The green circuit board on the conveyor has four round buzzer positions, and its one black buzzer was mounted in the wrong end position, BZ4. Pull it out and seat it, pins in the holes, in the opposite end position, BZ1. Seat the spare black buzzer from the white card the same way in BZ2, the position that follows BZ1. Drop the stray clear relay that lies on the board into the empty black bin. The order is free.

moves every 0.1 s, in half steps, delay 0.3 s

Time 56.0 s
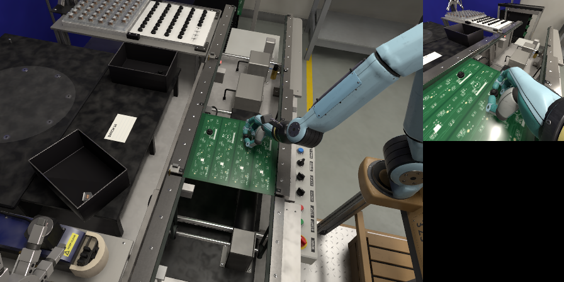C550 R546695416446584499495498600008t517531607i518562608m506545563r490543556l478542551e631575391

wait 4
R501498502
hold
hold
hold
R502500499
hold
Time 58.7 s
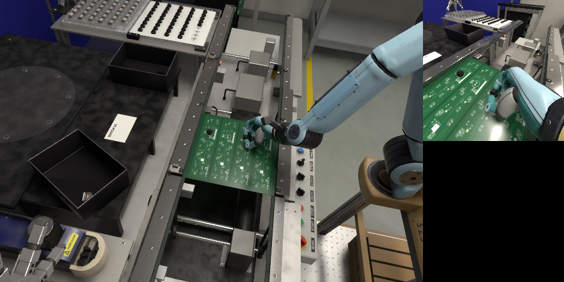C550 R546697416445584499495498600008t519530607i518562608m506545563r490543556l478542551e629575392

R499500498
R500500497
R503498497
R504498499
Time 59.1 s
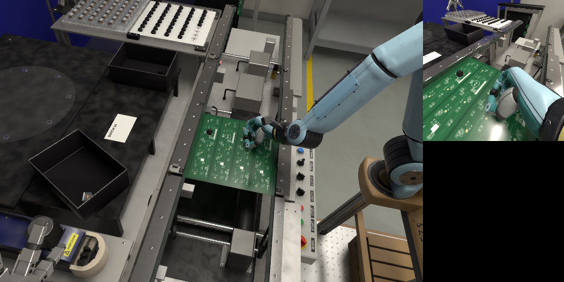C550 R546697416445584499495498600008t519530607i518561608m506545563r490543556l478542551e629575392

R503498500
R501498502
hold
R502498499501500502500
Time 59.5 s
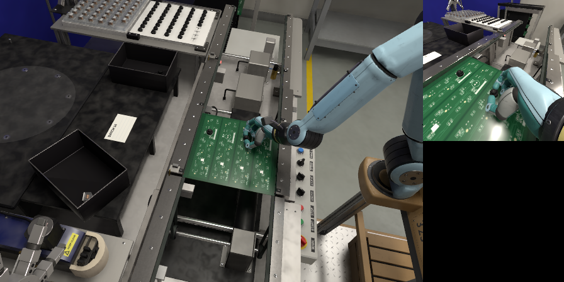C550 R547697416445584499495498600008t518530607i518562608m506545563r490543556l478542551e629575392

R502500499
hold
R503502497
R504502499
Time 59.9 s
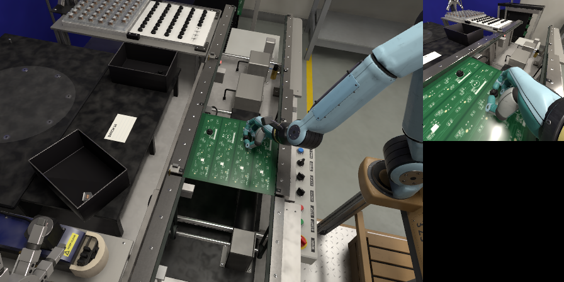C550 R547697416445583499495498600008t518530607i518561608m506545563r490543556l478542551e629575392

hold
hold
R502500499t499507496
hold
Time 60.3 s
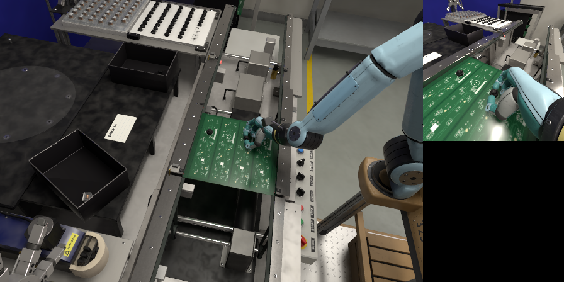C550 R547697416445583499495498600008t518530607i518562608m506545563r490543556l478542551e629576392

hold
Rt500504498i501496498
Rt500500501i500499500
Rt500499500i500501500
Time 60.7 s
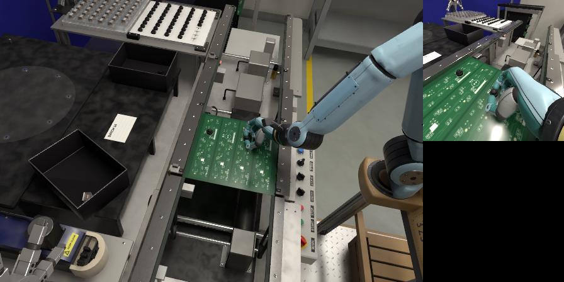C550 R547697416445583499495498600008t518530607i518562608m506545563r490543556l478542551e629576392

hold
Rt500498500i500501500
Rt500498500i500501500
Rt500496501i500503500
hold
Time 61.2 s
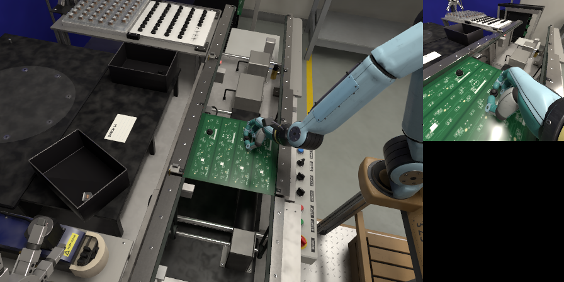C550 R547698416445583499495498600009t518529607i518563608m506545563r490543556l478542551e629576392

R500486500t499495501i499503500
R498462501499500498500t498492500i499506500m500499505r500498503l500499501
R475446505501504492500t498494499i499505500m500499506r500498506l500498505
R438444512499510480500t499499499m500500506r500498506l500499504
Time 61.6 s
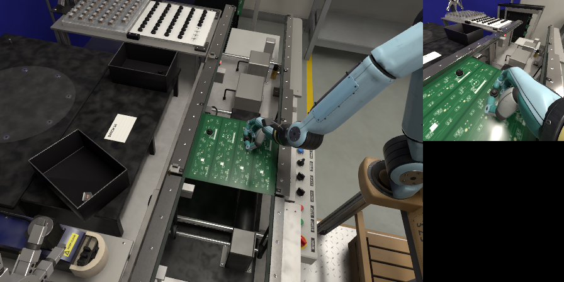C550 R547698416445583499495498600013t519527607i518566608m506545563r490543556l478542551e628576392

R400458517499514467500m500500506r500500503l501499506
R377476520497516458500t500502500m500499505r500500502
R379494519496514457500t500501500m500499504r500500502l501499504
R390508517495510463500t500501500r500499503l500500502
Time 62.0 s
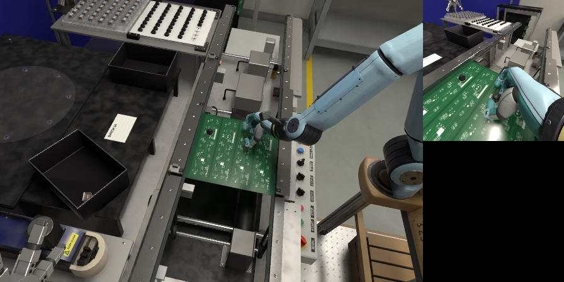C550 R544691417448585500497498600022t517520607i517571608m506544568r490540561l478540554e632574391

R412518512496506470500r500500502
R436520510r500500502l500500501
R461518506500502490500
R480510504
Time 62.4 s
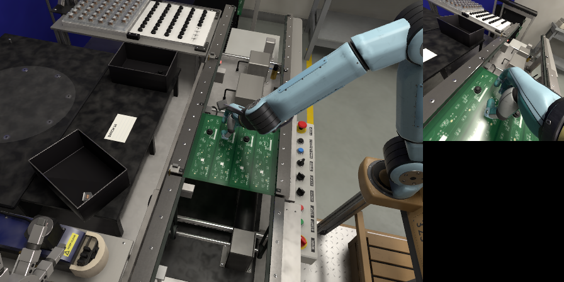C550 R526690420467594502504499600020t517522607i517571608m506543574r490540564l479539559e617581394

R493504501
R498498501500500500500
R502498499
hold
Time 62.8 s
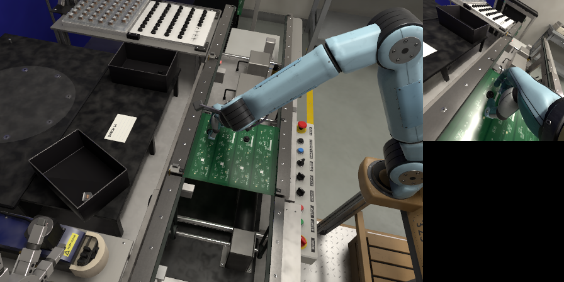C550 R518693422476597502506500600019t517523607i517571608m506543574r490540566l479539560e608586397

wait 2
R503510500
R504520499
R504528499
R502524499
hold
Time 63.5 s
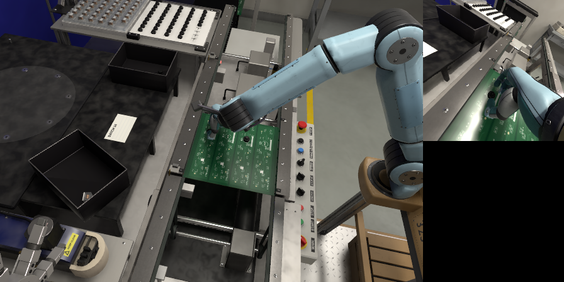C550 R517693422476597502506500600019t517523607i517571608m506543574r490540566l479539560e607587397

hold
R503500500
Rt500502500i500498500
Rt501505500i501495500
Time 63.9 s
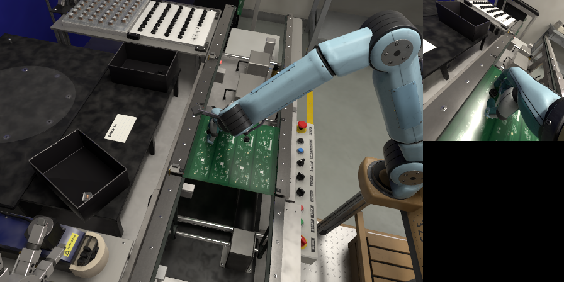C550 R517697422476597502506500600019t517523607i517571608m506543574r490540566l479539560e605588397

Ri501495500
Ri501495500
Rt500502500i501495500
Ri500495500
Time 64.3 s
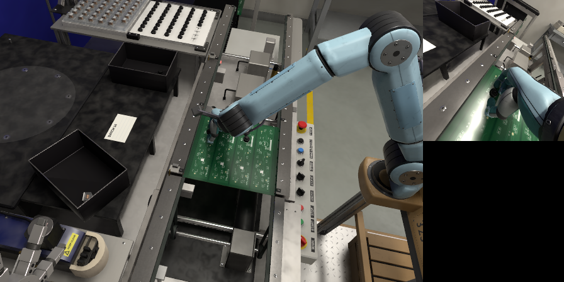C550 R518698422476597502506500600015t517526607i517568608m506543574r490540566l479539560e605588397

Rt499502500i500495500
Rt500503500i500499500
Rt500501499i500499499
Rt501502499i501496498r500500499l500500499
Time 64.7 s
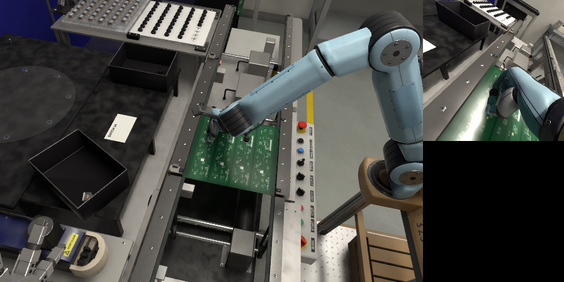C550 R518698422476597502506500600009t518528607i518563608m507543574r490540566l479539560e605588397

Rt500505497i501493496m500500497r500500497l500500497
Rt501507497i502491496l501500497
Rt500506497m500500497r500500497
R502492499t500507497m500500497r500500497l501501497
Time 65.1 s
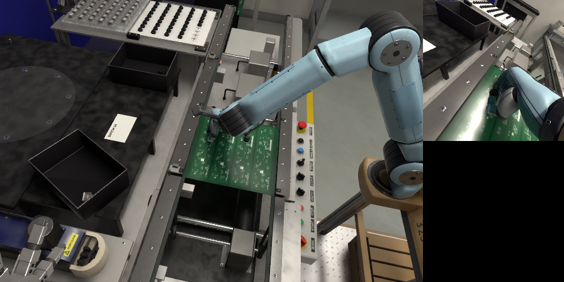C550 R518698422476597502506500600008t518529606i518562608m507543574r490540565l479539559e605588397

R502488499i501491496m500500497
R502480499m500500497r500500497
R502478499m500500497r500501497l500500498
R502480499
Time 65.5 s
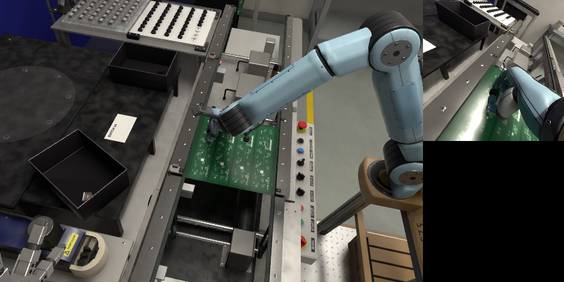C550 R518698422476597502506500600007t518531606i519562608m507544569r490540561l479540556e605588397

Rm500500497r500501498l500500498
hold
hold
Rm500501498r499501499l500501499
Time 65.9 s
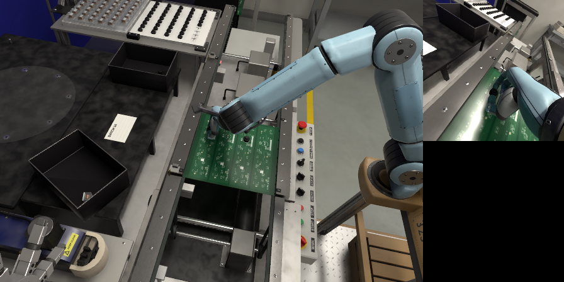C550 R518695422476597502506500600007t518531606i518562608m507544566r490541558l479540553e606587397

hold
R504494499
R520480496r500501499l500501499
R542464492
R580458484
R612464479
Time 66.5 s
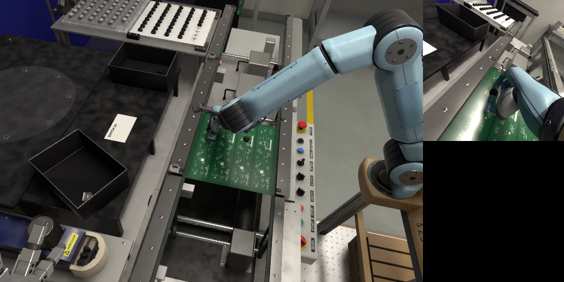C550 R518694422476597502506500600007t518531606i518562608m507545563r490542557l478541552e607587397

R634478474
R645490472
R649496471500500500500
R645502472
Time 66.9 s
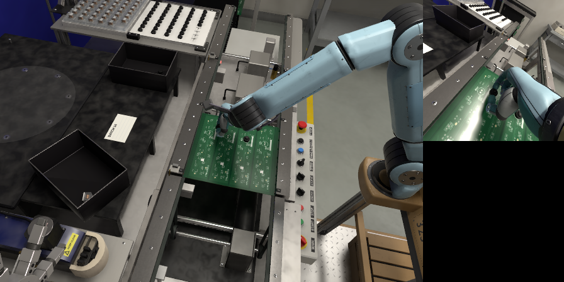C550 R529689419475597502506500600007t518531606i518562608m507545563r490543556l478542551e620579394

R628516476
R603532481500500500500
R570540487
R542538492
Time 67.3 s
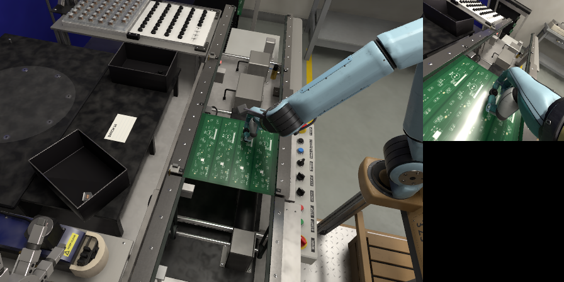C550 R549688415475597502506500600007t518531606i518562608m507545563r490543556l478542551e633574391

R520526496
hold
R504504499
hold
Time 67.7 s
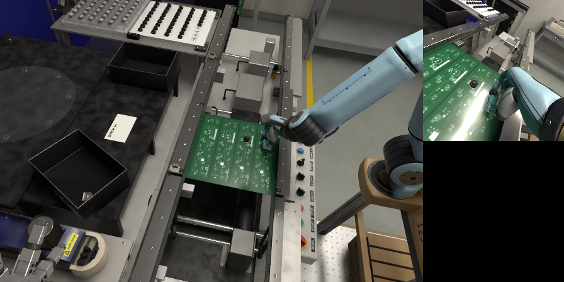C550 R563694413475597502506500600007t518531606i518562608m507545563r490543556l478542551e638573389

hold
hold
hold
R500502500
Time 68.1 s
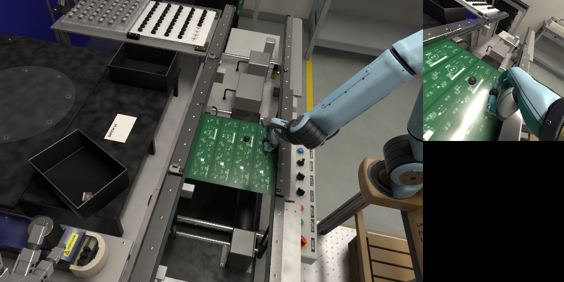C550 R563696413475597502506500600007t518531606i518562608m507545563r490543556l478542551e637573389

R498502501501500502500
R498504501
R502504499
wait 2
R504498499
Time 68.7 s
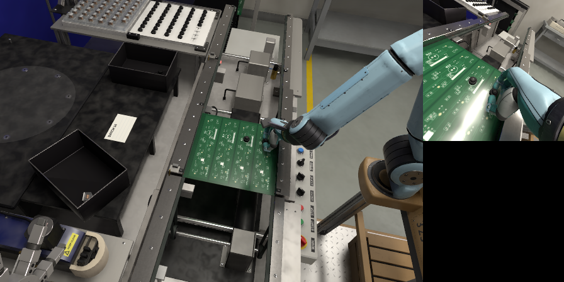C550 R563696413474597502506499600007t518531606i518562608m507545563r490543556l478542551e637573389

R504498502
R503498503
R498498501
R499498498
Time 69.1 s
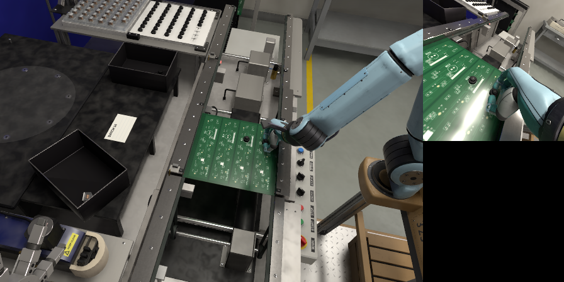C550 R563697413474597502506499600007t518531606i518562608m507545563r490543556l478542551e636573389

R500498497
R505500496
R504500499
hold
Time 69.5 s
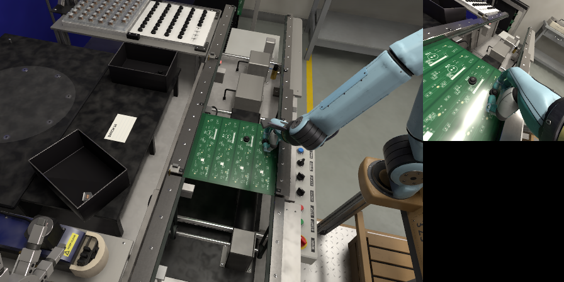C550 R563697413474597502506499600007t518531606i518562608m507545563r490543556l478542551e636573389

R501498502
R498498501
R500498500
R500500497
